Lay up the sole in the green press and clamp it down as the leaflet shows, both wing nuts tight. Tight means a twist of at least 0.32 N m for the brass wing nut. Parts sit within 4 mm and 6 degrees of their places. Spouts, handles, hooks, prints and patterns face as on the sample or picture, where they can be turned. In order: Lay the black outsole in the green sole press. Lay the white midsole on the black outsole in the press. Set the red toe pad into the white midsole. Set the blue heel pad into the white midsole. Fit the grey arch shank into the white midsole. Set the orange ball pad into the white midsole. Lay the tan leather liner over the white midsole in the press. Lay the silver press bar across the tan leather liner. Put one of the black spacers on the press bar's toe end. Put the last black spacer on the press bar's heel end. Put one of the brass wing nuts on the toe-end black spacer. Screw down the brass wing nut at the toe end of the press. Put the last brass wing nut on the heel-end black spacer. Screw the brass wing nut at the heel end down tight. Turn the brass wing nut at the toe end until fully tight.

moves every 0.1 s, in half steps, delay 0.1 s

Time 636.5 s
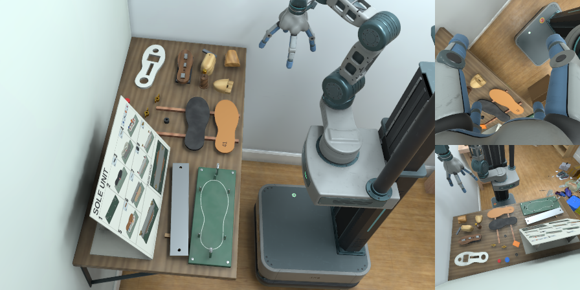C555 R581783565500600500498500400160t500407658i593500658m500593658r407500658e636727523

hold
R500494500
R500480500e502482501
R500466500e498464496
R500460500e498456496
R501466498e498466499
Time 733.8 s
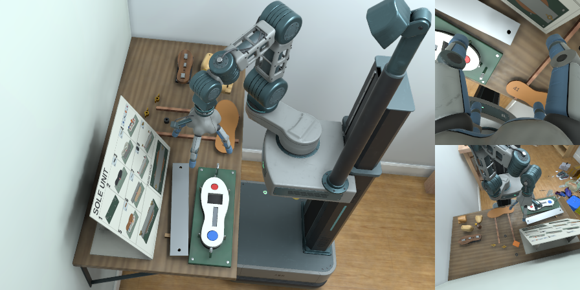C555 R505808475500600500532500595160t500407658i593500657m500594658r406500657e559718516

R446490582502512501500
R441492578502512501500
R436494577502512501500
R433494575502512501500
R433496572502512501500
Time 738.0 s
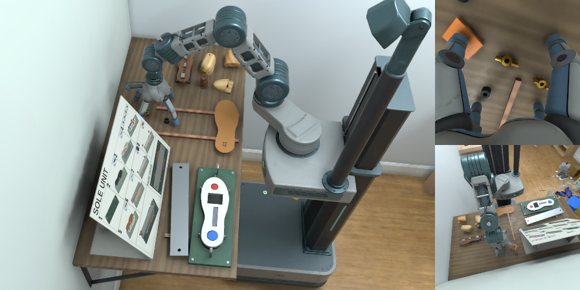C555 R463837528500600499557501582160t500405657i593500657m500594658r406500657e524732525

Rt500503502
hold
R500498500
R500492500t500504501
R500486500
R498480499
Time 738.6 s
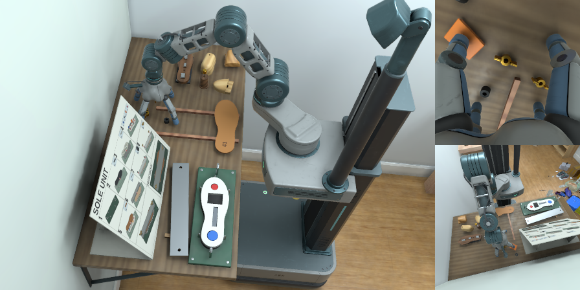C555 R463836528500600499557501582160t500408658i593500657m500594658r406500657e524732525

R500474500t500510499i488500500m500488500r512500500
R500468500t500510499e515496503
R500464500t500510499i488500500m500489500r511500500
R503460500t500510499i489500499m500490499r510500499
R501454498t500511500i489500500m500490500r511500500
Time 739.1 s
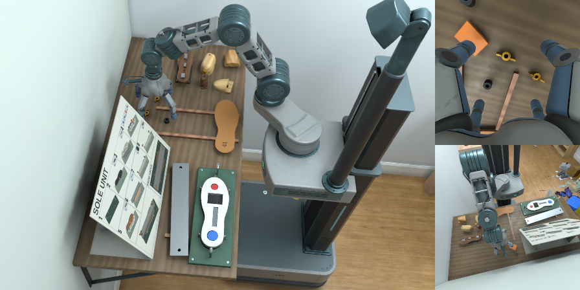C555 R463829528500600500557500582144t500420658i582500658m500582658r417500658e527730525

R502448497t500512500i489500500m500490500r511500500
R504446498t500512500i488500500m500489500r511500500
R505442496t500512500i488500500m500489500r511500500
R509440494t500512500i488500500m500489500r511500500
R512440494500502500500t500512500i488500500m500489500r511500500
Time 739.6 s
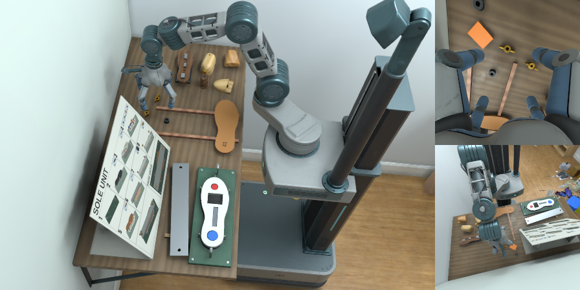C555 R464815528500600500557500582111t500438657i565500658m500568658r433500658e533727524

R515442493t500512500i488500500m500489500r511500500
R519444491t500512500i488500500m500489500r511500500
R524448488500502497500t500512500i488500500m500488500r512500500
R530452482t500512500i488500500m500488500r512500500
R527456480500504500500t500512500i488500500m500487500r513500500
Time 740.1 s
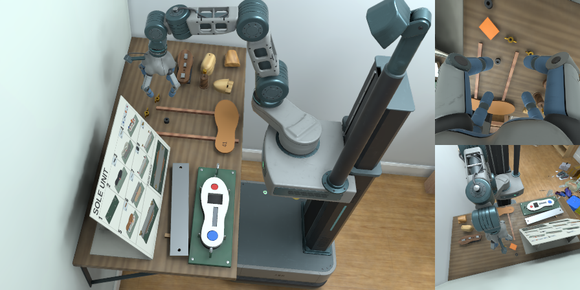C555 R469800525500600500558500581077t500456658i548500658m500552658r449500658e540723522

R520458475500506500500t500511500i487500500m500487500r513500500
R500474480500506500500t500505500i488500500m500487500r513500500
R468502489500504500500t500504500i494500500m500492500r508500500
R450524498500504497500i495500500m500493500r506500500
R446532500t500503499i496500498m500495498r504500498
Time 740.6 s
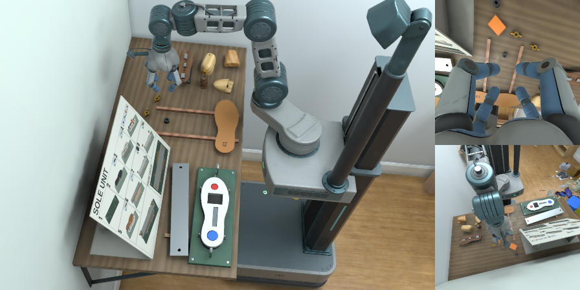C555 R469793520500600500562500579044t500470658i531500658m500533658r467500658e539722520

R450536498500502500500t500508497i487500495m500488495r512500495
R456540495500502503500t500499500i499500500m500498500r502500500
R464546489t500498501e464520499
R469548485500502500500
R477550484500502500500i503500501
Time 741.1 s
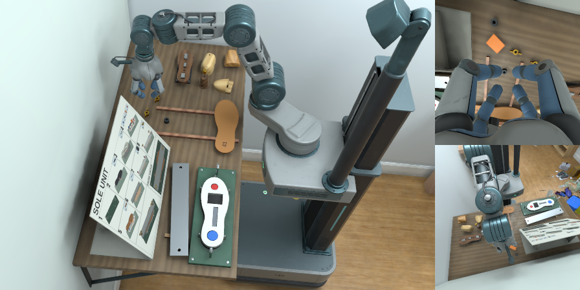C555 R458803519500600500563500578036t500472657i526500656m500527657r473500657e529727519

R481550481m500501500
R489546482
R492540484
R495536486
R495532486
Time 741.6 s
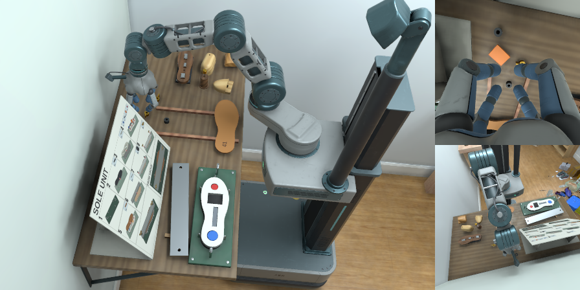C555 R453815515501600500564500577039t500471658i529500657m500529657r471500658e522730517

R497528488
R498524489
R501518491
R500514493
hold
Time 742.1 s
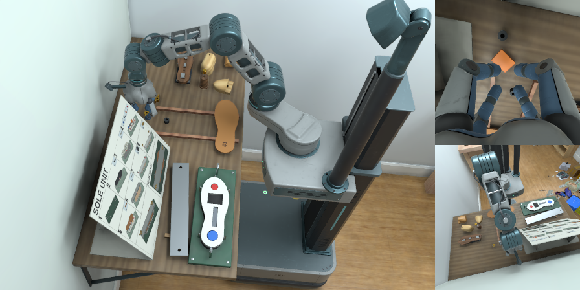C555 R452822512500600500564500577039t500471658i529500657m500529657r471500658e520732515

R498504499
hold
R500500500
hold
R500500500
R497510498
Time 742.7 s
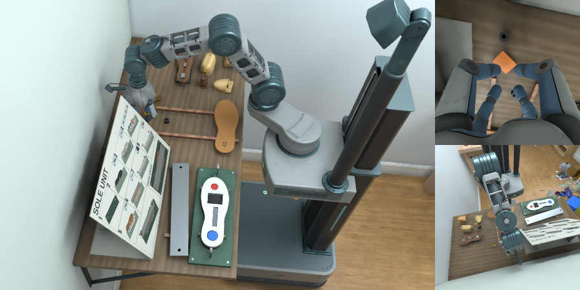C555 R452823511500600500564500577039t500471658i529500657m500529657r471500658e519732515

R495522494
R490536490
R490546490
R492546494
R498538499
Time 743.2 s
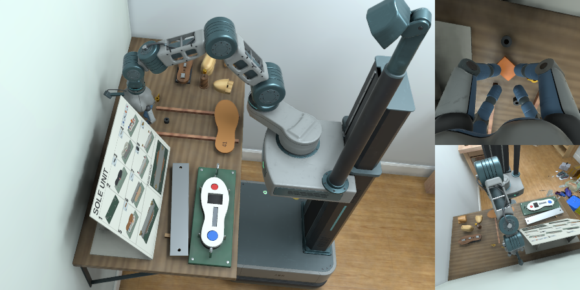C555 R451830509501600500564500577039t500471658i529500657m500529657r471500658e516735514

R500526500
R500516500
R500508500
hold
hold
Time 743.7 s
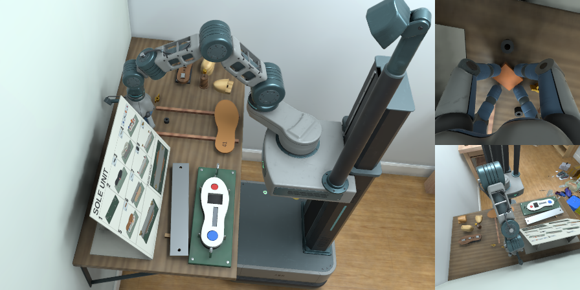C555 R450837509500600500564500577039t500471658i529500657m500529657r471500658e513737514

Ri494500500m500494500r506500500
Ri488500500m500488500r512500500
Rt500501500i494500500m500493500r506500500
Rt500505498i498500498m500498498r502500498
Rt500506498i499500497m500497496r502500497
Rt500509498i494500497m500493496r507500496
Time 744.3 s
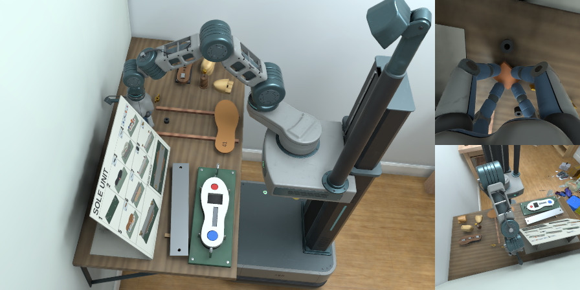C555 R450837509500600500564500577032t500472657i522500657m500523658r478500658e513737514

Rt500508498i493500497m500491497r508500497
Rt500508498i493500497m500491497r507500497
Rt500508497i494500497m500489496r506500497
hold
Rr502500499
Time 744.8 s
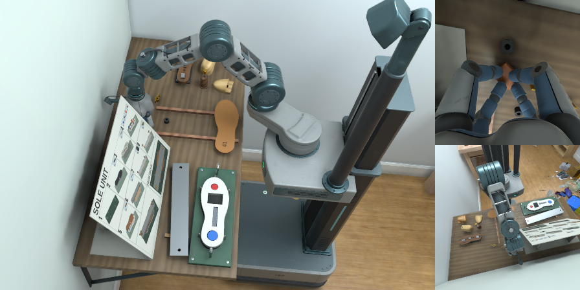C555 R450837509500600500564500577028t500476657i515500653m500523657r485500653e513737514

hold
R500496500
R502484501
R503464510
R506446522
R519430529500496500500e541476522
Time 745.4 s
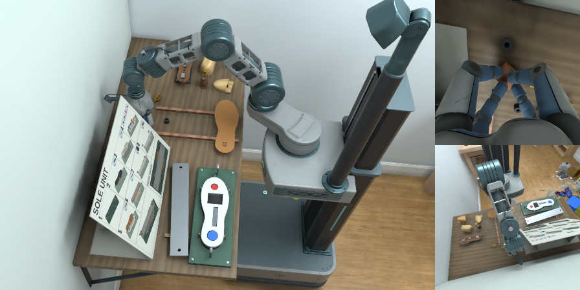C555 R451833510500600500564500577028t500476657i513500652m500523657r487500652e515736514

R537416527500490500500
R566420508500478500500
R591440480500464500500
R606458456500456500500
R613470446500452497500
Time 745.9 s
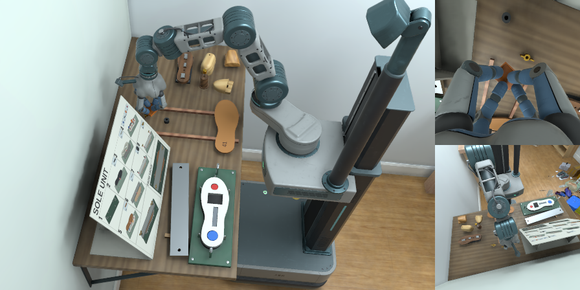C555 R464814513499600500551500586028t500476657i513500652m500523657r487500652e532726518

R614476442500450497500
R612478441500450497500
R612478438500450497500
R610480434500448497500
R603484429500444497500
